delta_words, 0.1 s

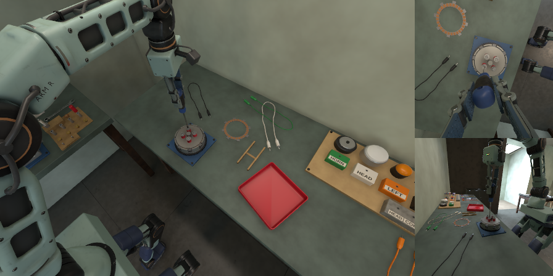R -131 436 435, -1 100 0, -19 0 -98, 32. Base. Camera 689, -7 84 53, 100 9 0

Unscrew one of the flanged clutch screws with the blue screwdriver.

R left 1 down 2 near 1 ccw 28 close 31 B500500500
